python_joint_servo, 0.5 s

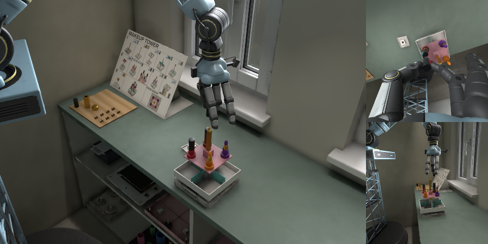R joints -20 48 -41 109 45 40 44, 674 -126 309, -1 -4 -100, -3 -100 4, 14, tips 0 -20 175, 30 99 175, 0 17 178, -30 99 175. Torso joints 710. Base. Camera 165 -1034 1009, 33 73 -59, 91 -41 0
arm.servo_j([-0.357, 0.832, -0.717, 1.909, 0.781, 0.701, 0.776])
arm.gripper.move(0.014)
arm.move_thumb(0.000, -0.020, 0.175)
arm.move_index(0.030, 0.099, 0.175)
arm.move_middle(0.000, 0.017, 0.178)
arm.move_ring(-0.030, 0.099, 0.175)
torso.move(0.710)
base.move(0.000, 0.000, 0.000)

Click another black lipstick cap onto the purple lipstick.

arm.servo_j([-0.216, 0.957, -0.699, 1.776, 0.841, 0.722, 0.773])
arm.gripper.move(0.000)
arm.move_thumb(0.000, -0.002, 0.167)
arm.move_middle(0.000, -0.013, 0.163)
torso.move(0.711)
